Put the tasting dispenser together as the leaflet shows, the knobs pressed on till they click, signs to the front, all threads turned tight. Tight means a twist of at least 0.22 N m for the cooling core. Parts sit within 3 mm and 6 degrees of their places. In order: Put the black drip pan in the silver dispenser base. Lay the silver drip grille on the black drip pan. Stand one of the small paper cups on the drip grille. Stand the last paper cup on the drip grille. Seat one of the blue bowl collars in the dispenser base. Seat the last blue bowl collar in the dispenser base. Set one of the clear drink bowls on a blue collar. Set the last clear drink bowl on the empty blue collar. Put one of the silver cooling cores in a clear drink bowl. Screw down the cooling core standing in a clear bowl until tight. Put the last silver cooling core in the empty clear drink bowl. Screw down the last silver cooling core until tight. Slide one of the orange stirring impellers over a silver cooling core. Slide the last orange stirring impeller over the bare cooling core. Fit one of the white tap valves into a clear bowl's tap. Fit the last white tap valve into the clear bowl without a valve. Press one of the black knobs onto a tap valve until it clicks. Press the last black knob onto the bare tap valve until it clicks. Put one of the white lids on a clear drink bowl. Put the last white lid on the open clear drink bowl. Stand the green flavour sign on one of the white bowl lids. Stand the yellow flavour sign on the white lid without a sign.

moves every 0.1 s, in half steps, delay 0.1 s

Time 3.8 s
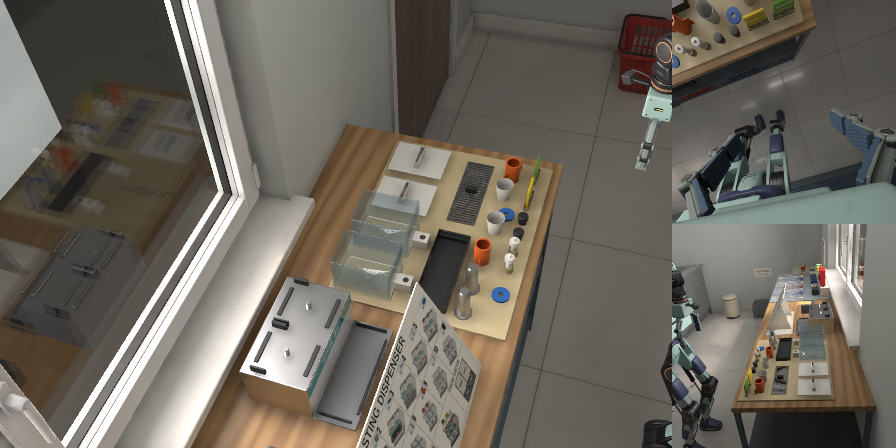C549 R651828581500600500544500590138e684714513

hold
B504500501
B514501503
B528501505
B541502507
B551502509
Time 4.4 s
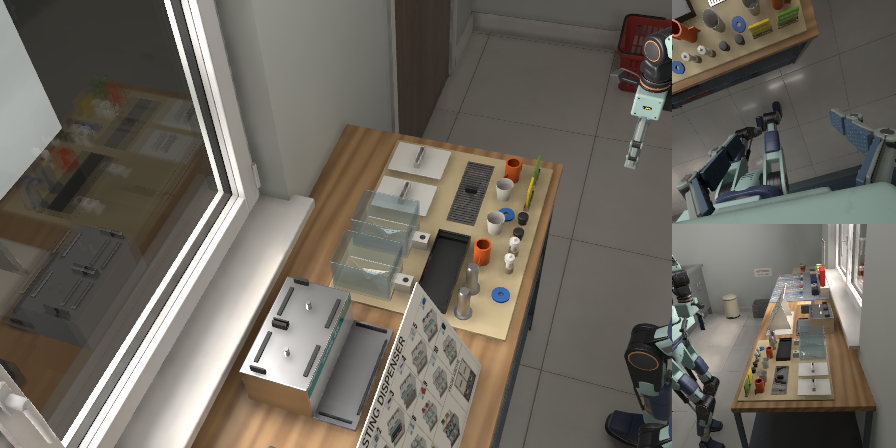C549 R643828584499600500543500590138e678714515

B557503511
B559503512
B559503512
B556502510
B549502509
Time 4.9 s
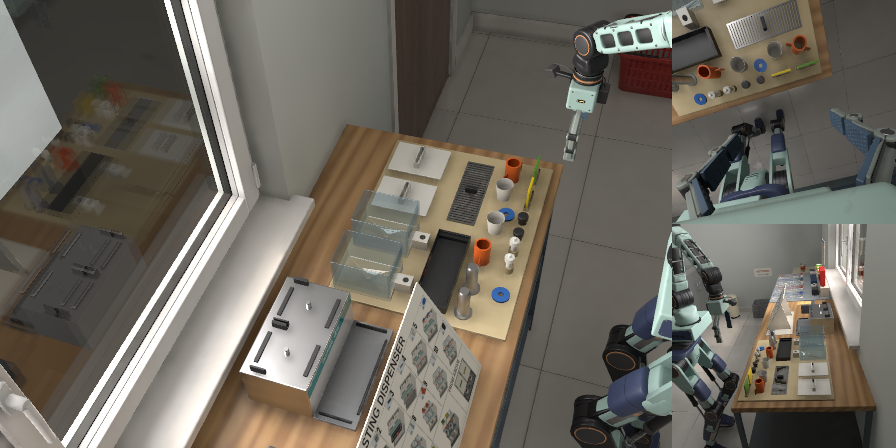C549 R609828593500600500539500592138e648714525

B539502508
B527501505
B513501502
hold
hold
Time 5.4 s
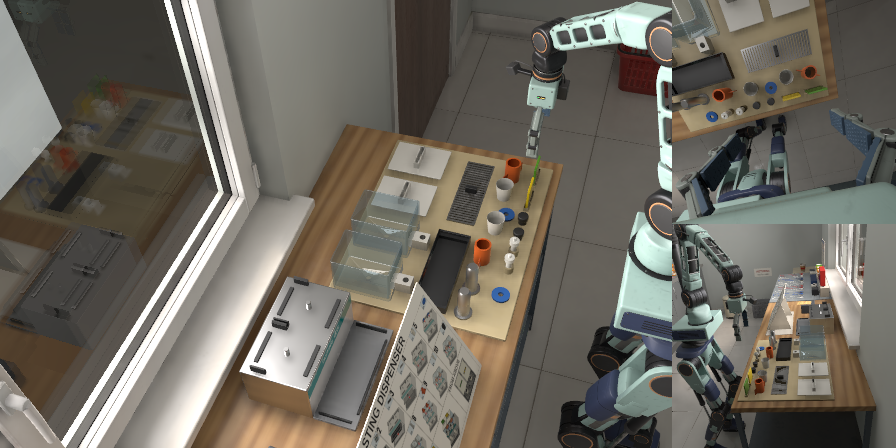C549 R592829597500600500537500593138e630714531

hold
hold
hold
hold
E503501
E520504
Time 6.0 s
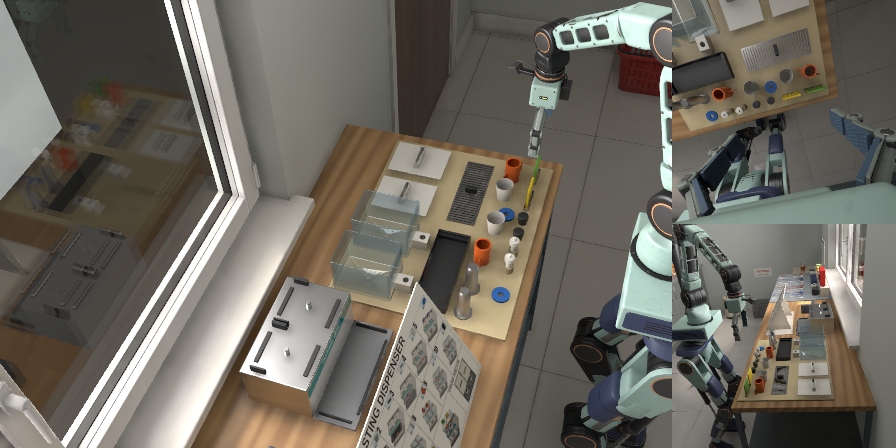C549 R593828597500600500537500593138e630714531

E546508
E567512
E568512
E549509
hold
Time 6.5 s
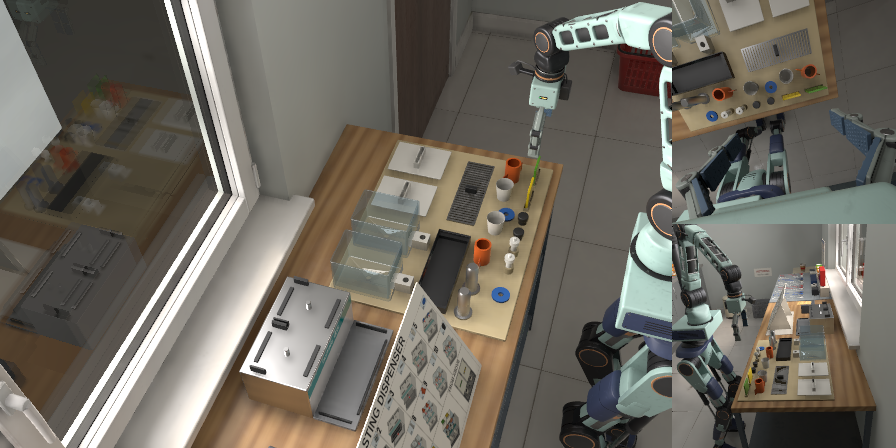C549 R593828597500600500537500593138e630714531

hold
hold
hold
hold
hold
R492476497500496500460
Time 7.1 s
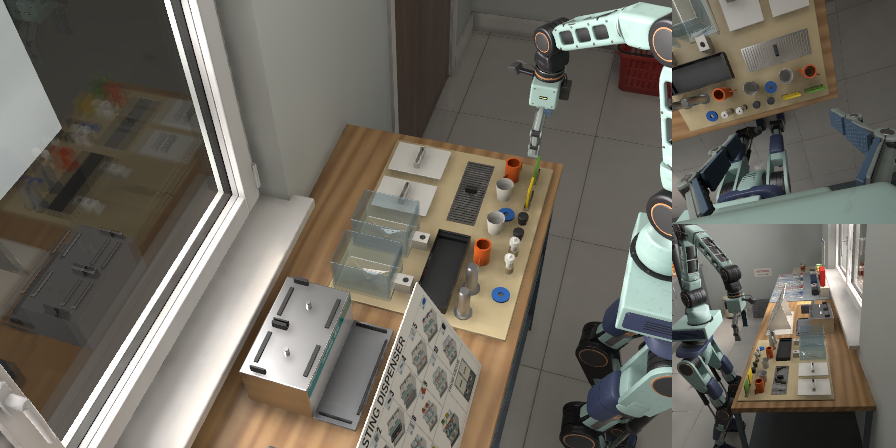C549 R593828597500600500537500593138e630714531

R483458489500490500460
R465478477500478500460
R452514469500468500460
R444532466500464500460
R441532465500464500460
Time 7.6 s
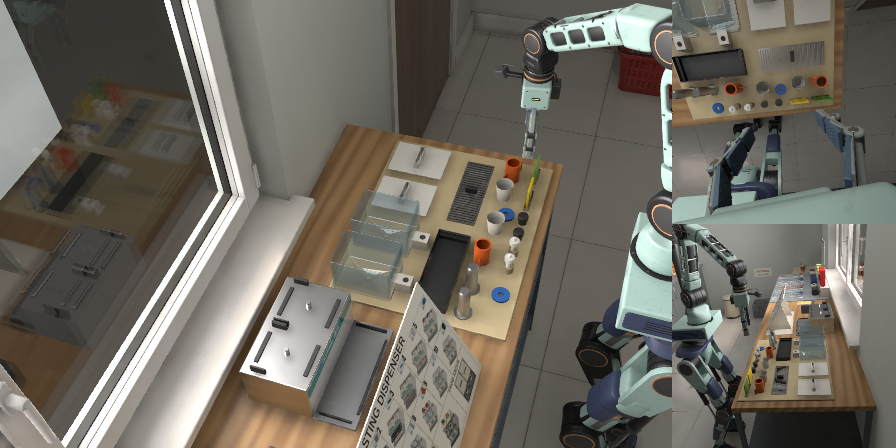C549 R584826592500600500518500598096e630714529

R443530462500462500460
R443532464500462500460
R443532464500464500462
R441532465498464501500
R441530465499464503500
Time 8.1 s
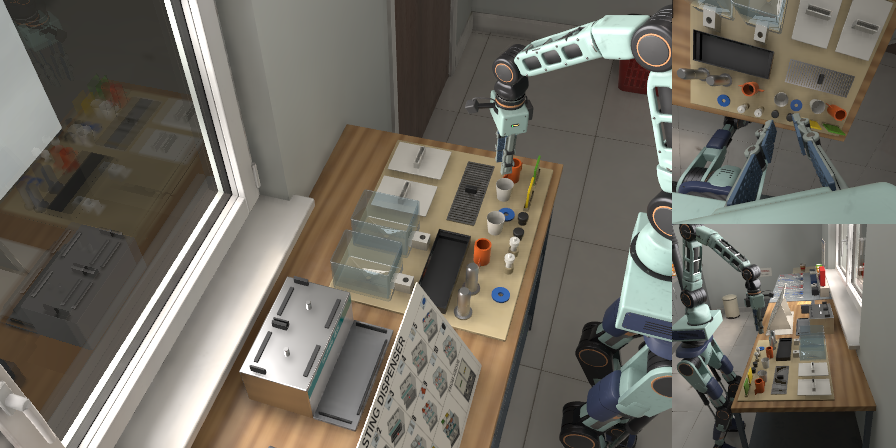C549 R568834582501600500483500599024e623716532

R444530466501464502500
R443530464500462500500
R441532465500462500500
R444532466501464502500
R443530464499464503500
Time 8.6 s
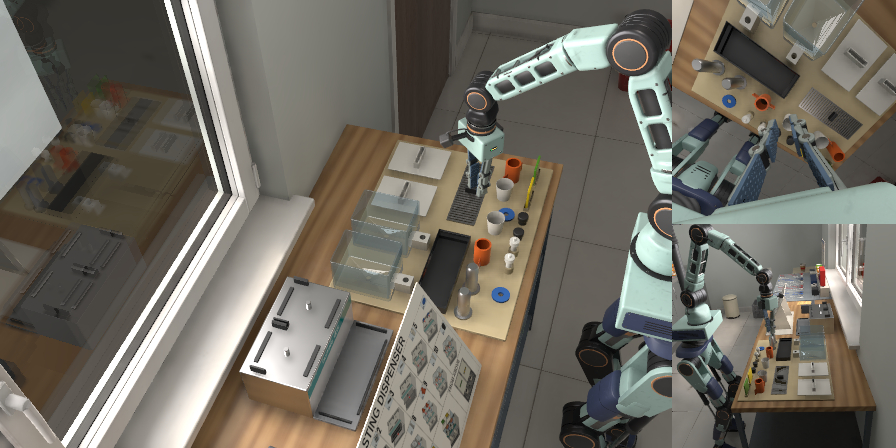C549 R552843572501600500449500586022e613720536

R445530463499464503500
R443532464501464502500
R443532464500464500500
R441530465500464500500
R444530466501464502500
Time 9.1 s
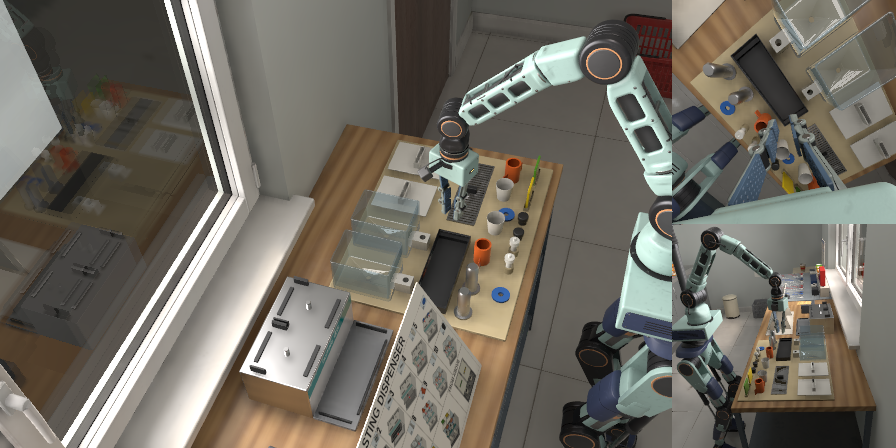C549 R536852562501600500423501564022e602727539

R446532465501464502500
R448542466501466502500
R455548472500472500500
R474546482498484501500
R492540495499494503500
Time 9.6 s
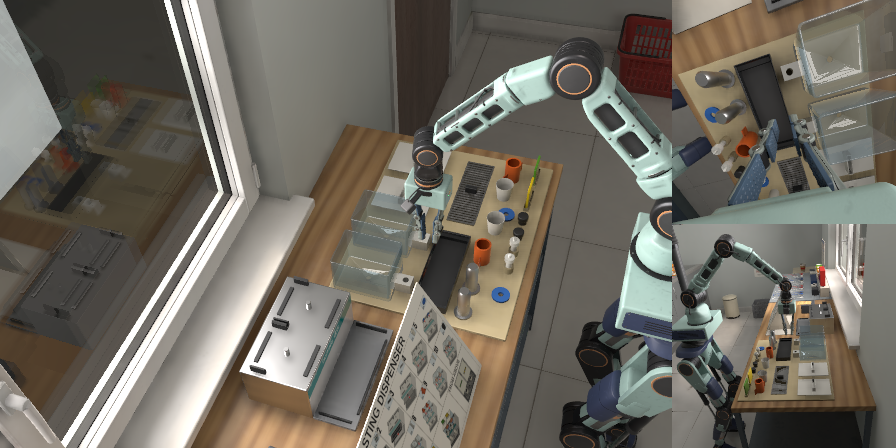C549 R522863554501600500407501537022e590737541

R498524501
hold
hold
hold
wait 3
R500520496
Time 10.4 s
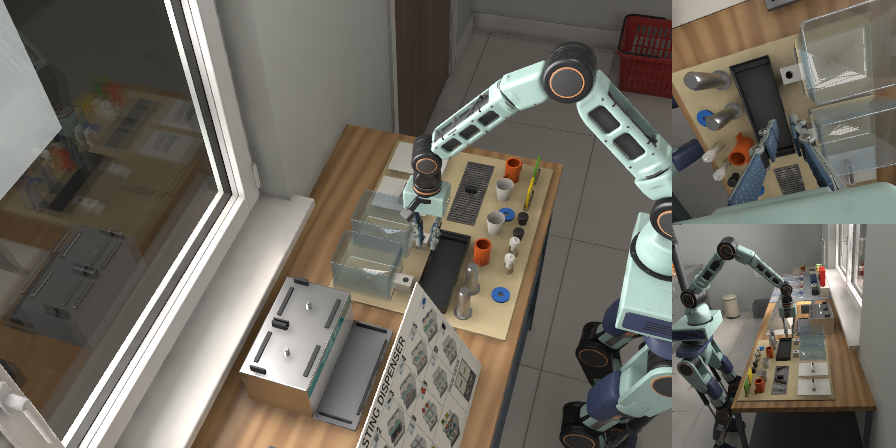C549 R522867554500600500407500537022e587740543

R501542491502502499500
R502554493
R499554498
R500554500
R500552500
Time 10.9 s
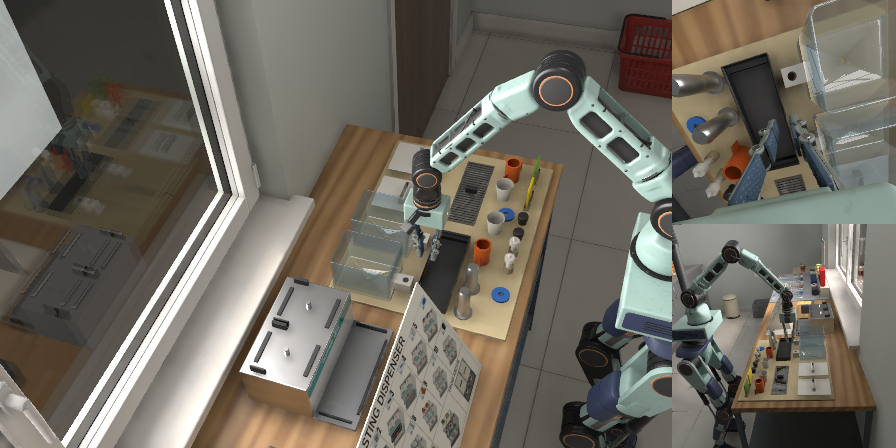C549 R522878552500600501407500537022e582745543

R500542500
R500530500
R500514500
R500504500500500500500
hold
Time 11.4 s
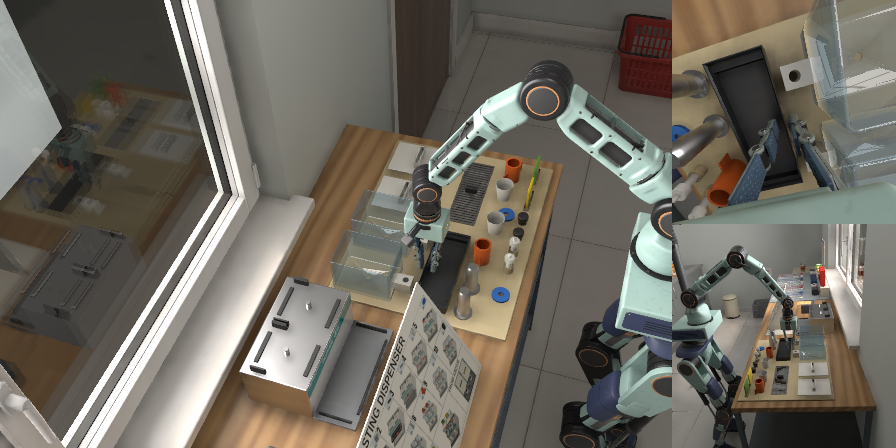C549 R522888552500600501407500537022e578751544

hold
hold
R500498500500500500478
hold
R500500500
hold
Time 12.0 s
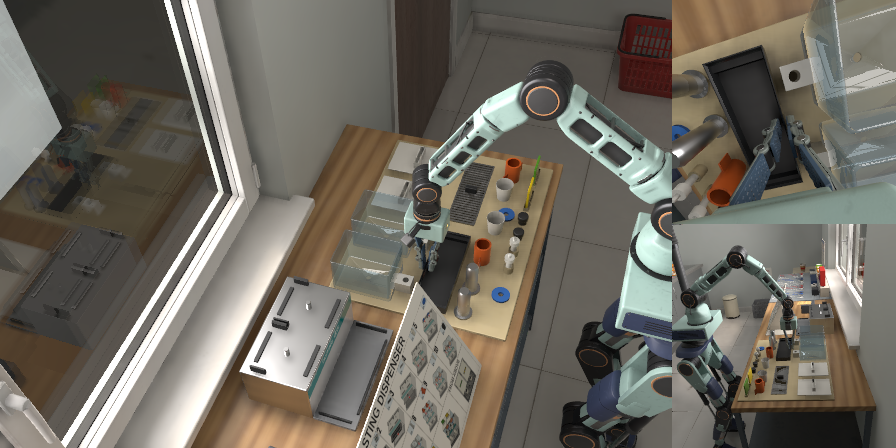C549 R522887552500600500407500537005e578751544

hold
hold
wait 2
R500478500
R500452500
R500422500
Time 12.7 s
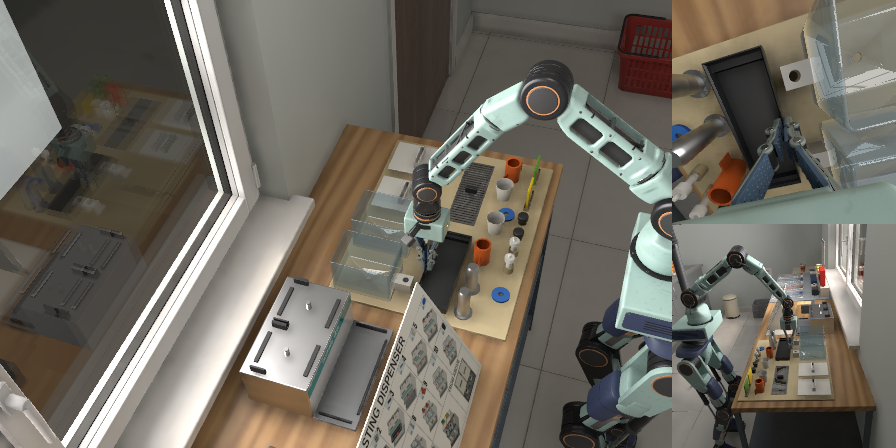C549 R522886552500600500407500537002e579750544

R500404500
R500392500
R500390500
R500390500
R500390500
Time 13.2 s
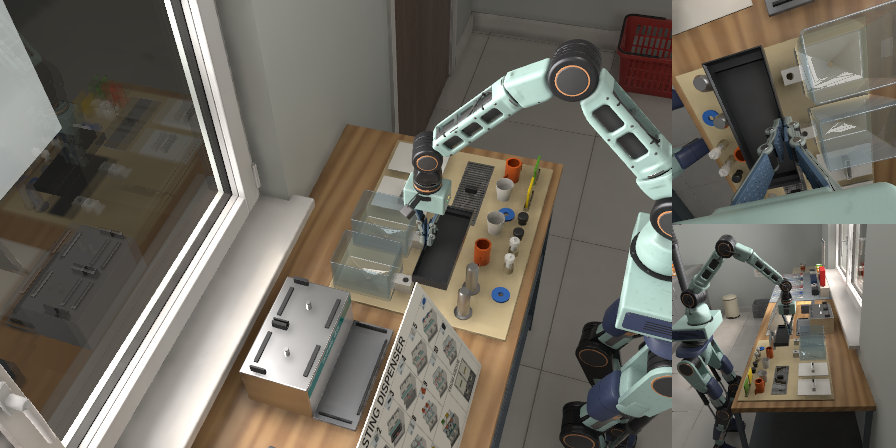C549 R522860552500600501407500537003e590736541

R498392501
R498390501
R499392498
R499394496500504500500
R494408490499516498500
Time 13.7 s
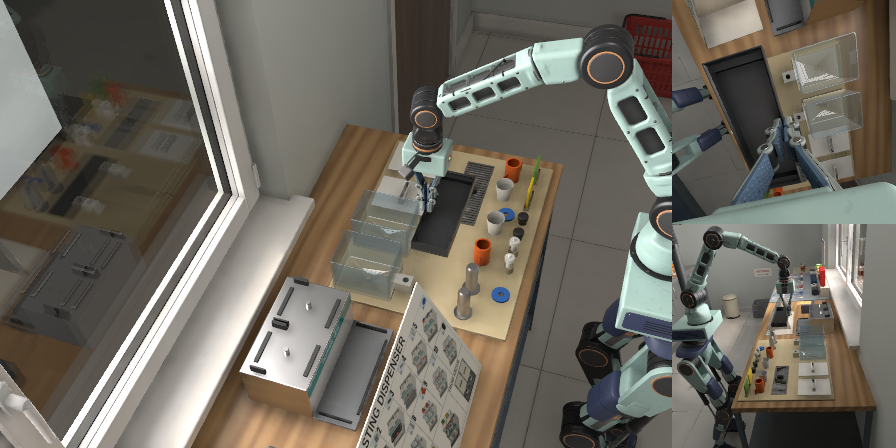C549 R522830552500600501407500537003e601726535

R489426478499526498500
R485460472500532500500
R484486470500536500500
R484498470500536500500
R486502469500536500500
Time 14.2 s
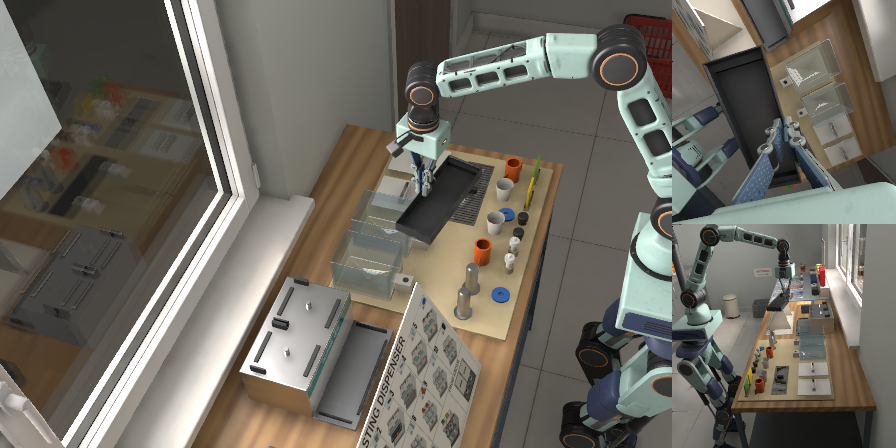C549 R519814546500600500419500559003e603723530

R486502469500536500500
R486500469500536500500
R486500469500538500500
R486500469500538500500
R486500469500536500500
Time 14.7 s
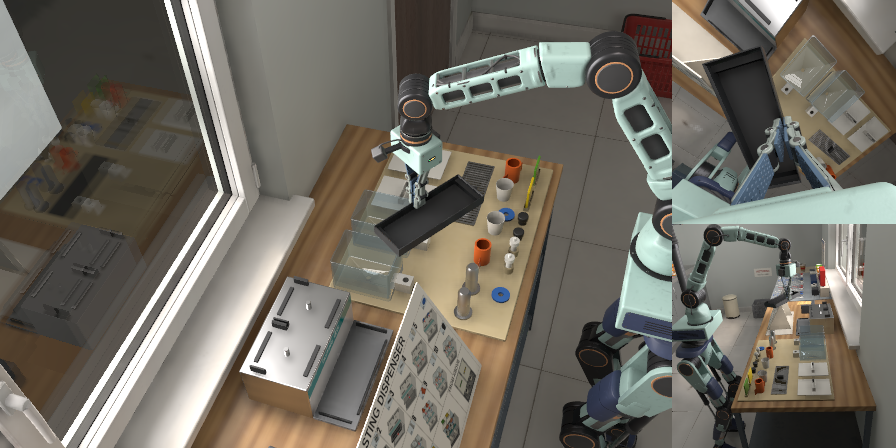C549 R515814538500600501445500584003e600724526

R486500469498536501500
R486500469498536501500
R486500469500536500500
R486500469500536500500
R486500469500536500500
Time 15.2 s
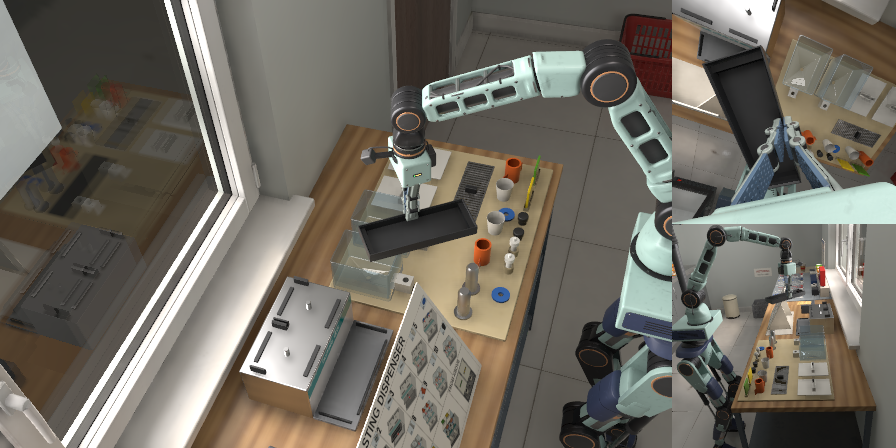C549 R511814529500600500478500597003e596725522

R486500469500536500500
R486500469500536500500
R486500469498536501500
R486500469498538501500
R486500469500536500500
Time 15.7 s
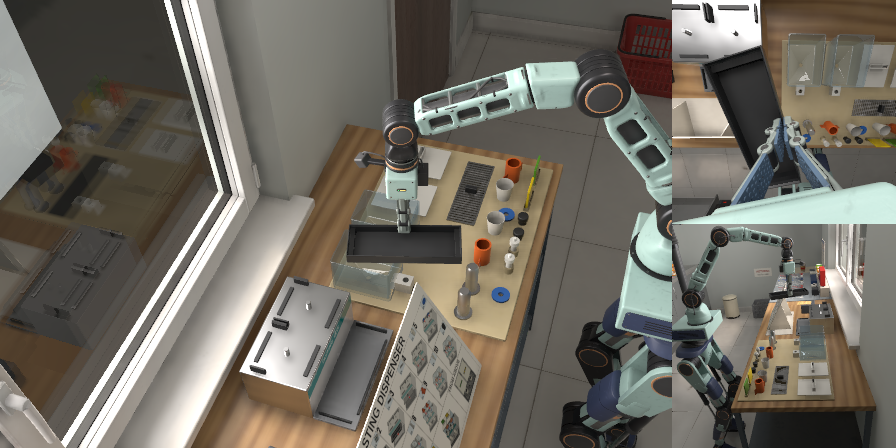C549 R507814521500600500513500599003e593727518

R485500467500536500500
R486500469500536500500
R487500471500536500500
R486500469498536501500
R485500467499536503500
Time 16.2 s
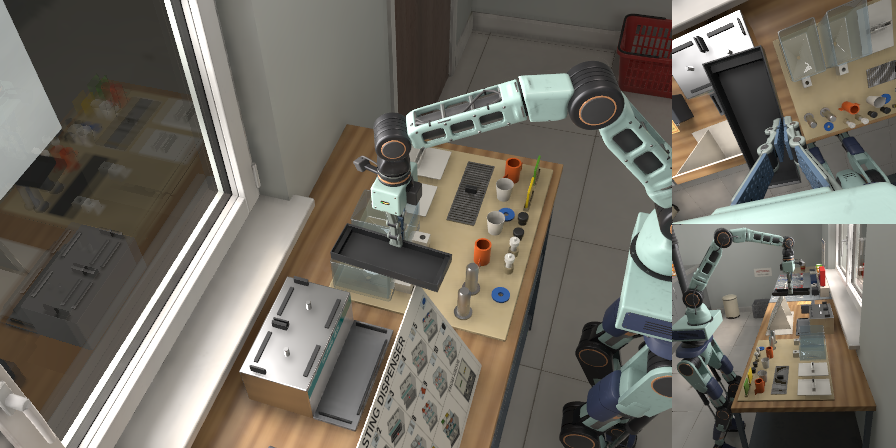C549 R503815512501600500547499589003e589729513

R486500469501536502500
R486500469500536500500
R486500469500536500500
R487500471500536500500
R486500469498538501500
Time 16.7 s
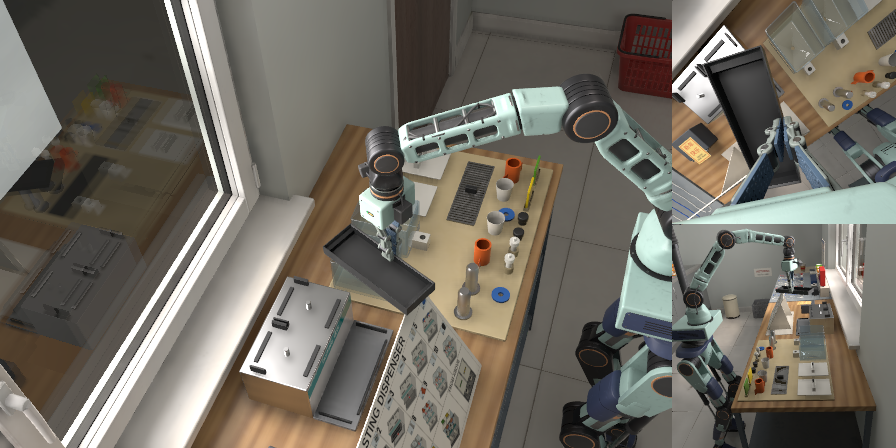C549 R499815504500600500574500567003e586732508

R486500469498536501500
R486500469500536500500
R485500467501536502500
R484500470501536502500
R487500471500536500500
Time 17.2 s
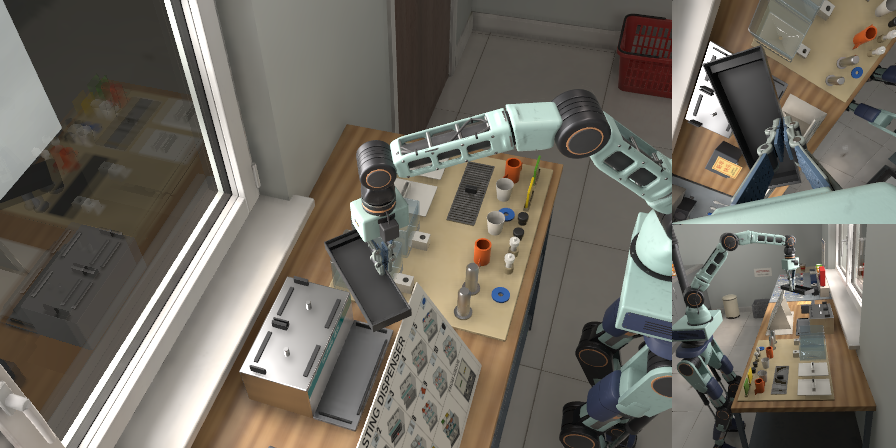C549 R495815495500600500593500536003e582736502

R487500471500536500500
R485500467499538503500
R485500467499536503500
R487500471500536500500
R486502469500536500500
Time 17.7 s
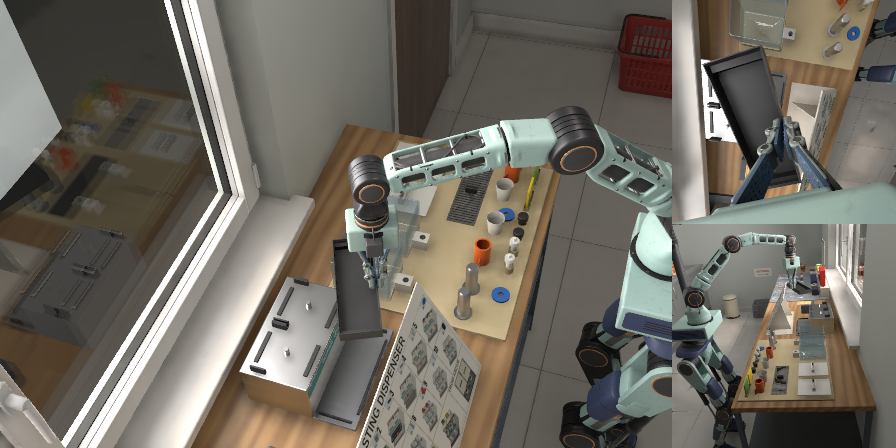C549 R491815486500600500600500502003e578740497

R484506470501536502500
R486528469500536500500
R487554473498532501500
R491584482498520501500
R498598494501508502500
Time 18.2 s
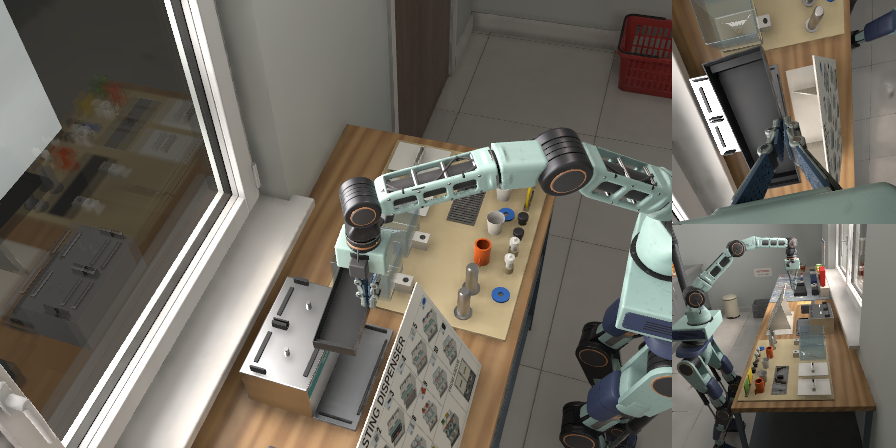C549 R487822478500600500595500468003e574747491

R500606500
R500606500
R500606500
R502606499
R500596500
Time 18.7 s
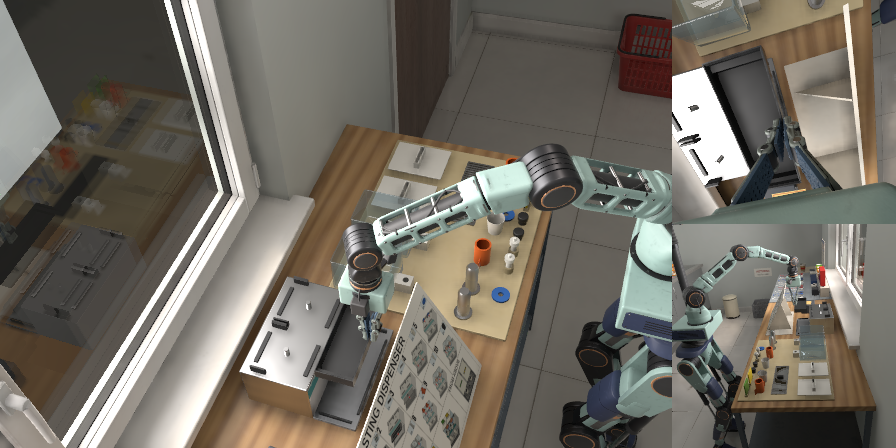C549 R487851477500600500593500464003e569755489

R500586500
R500562500
R503540501
R501516502
R500504500
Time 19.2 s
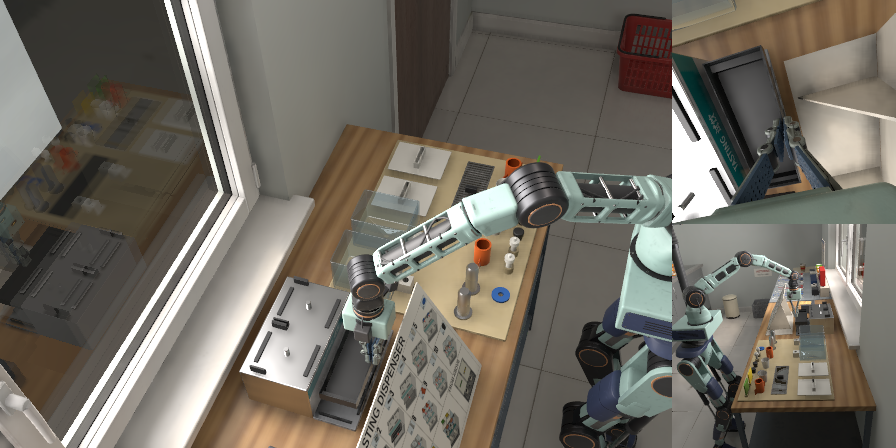C549 R487872477500600500593500464003e565763488

hold
hold
hold
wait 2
R493516503500502500500
R486532503
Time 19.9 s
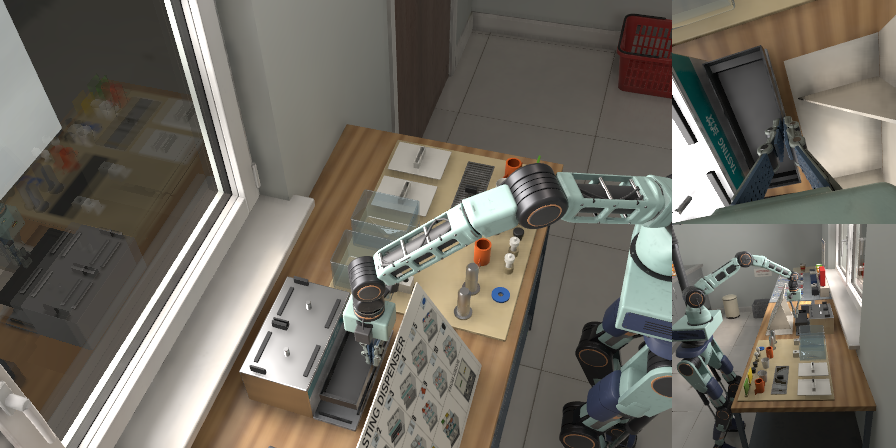C549 R487872477500600500593500464003e565763488

R486540503
R488536502
R494528500
R497522499
hold
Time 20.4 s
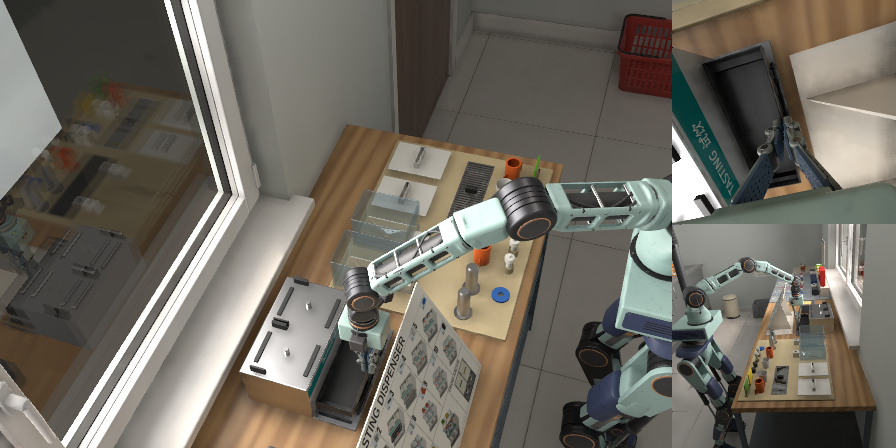C549 R484882478500600500593500464003e561772488

R500502500
hold
hold
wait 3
R503502501
R503508501
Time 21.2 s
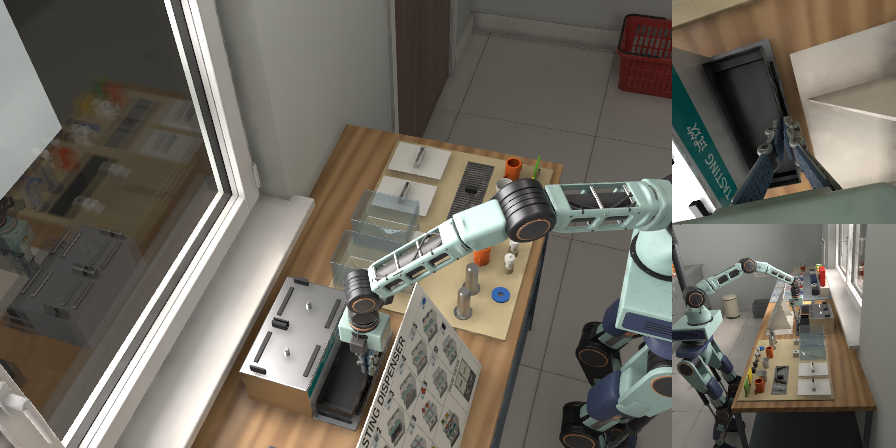C549 R484883478500600500593500464003e561773488

R503510501500498500500
R502512499
R500512500
R500512500
hold
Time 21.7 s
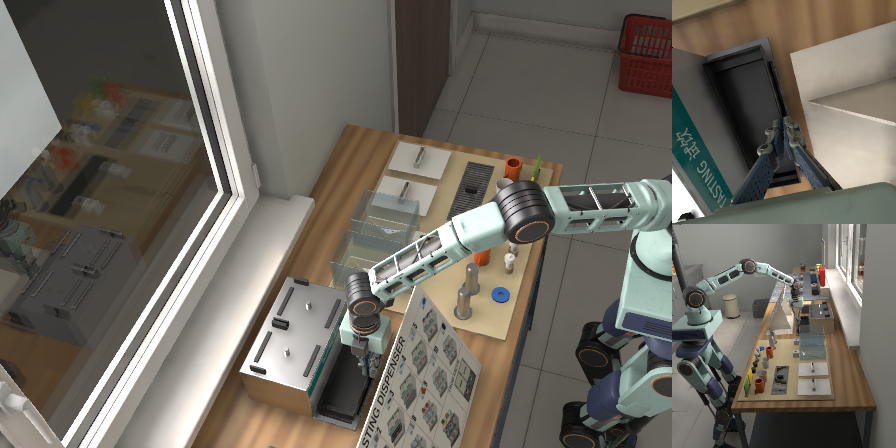C549 R484886478500600500593500464003e561774488

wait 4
R502502499
R502502499501500497500
hold
R502502499502500499500
hold
